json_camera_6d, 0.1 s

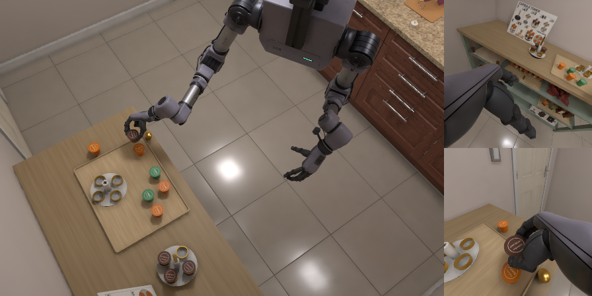R -381 -55 1744, -35 83 44, -83 -49 26, 36, tips 15 21 124, 23 72 125, 5 72 125, -12 41 57, -27 39 52. L 271 56 1595, -66 6 75, 23 -93 27, 96, tips 15 12 123, 26 -105 124, 5 -106 125, -16 -106 122, -40 -102 103. Base. Camera 1614, 2 -50 -87
{"right": {"position": [-0.381, -0.055, 1.744], "rotation": [-0.429, 0.281, -0.858, -0.834, -0.489, 0.257], "gripper": 0.036, "thumb": [0.015, 0.021, 0.124], "index": [0.023, 0.072, 0.125], "middle": [0.005, 0.072, 0.125], "ring": [-0.012, 0.041, 0.057], "little": [-0.027, 0.039, 0.052]}, "left": {"position": [0.271, 0.056, 1.595], "rotation": [-0.718, -0.354, -0.599, 0.233, -0.934, 0.272], "gripper": 0.096, "thumb": [0.015, 0.012, 0.123], "index": [0.026, -0.105, 0.124], "middle": [0.005, -0.106, 0.125], "ring": [-0.016, -0.106, 0.122], "little": [-0.040, -0.102, 0.103]}, "base": [0.000, 0.000, 0.000]}

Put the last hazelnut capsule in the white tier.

{"right": {"position": [-0.379, -0.047, 1.739], "rotation": [-0.421, 0.284, -0.861, -0.840, -0.480, 0.252], "gripper": 0.021, "thumb": [0.016, 0.035, 0.121], "index": [0.022, 0.064, 0.124], "middle": [0.005, 0.066, 0.123], "ring": [-0.011, 0.041, 0.057], "little": [-0.027, 0.040, 0.051]}, "left": {"position": [0.271, 0.056, 1.595], "rotation": [-0.717, -0.354, -0.600, 0.234, -0.933, 0.272], "gripper": 0.096, "thumb": [0.015, 0.012, 0.123], "index": [0.026, -0.105, 0.124], "middle": [0.005, -0.106, 0.125], "ring": [-0.016, -0.106, 0.122], "little": [-0.040, -0.102, 0.103]}, "base": [0.000, 0.000, 0.000]}
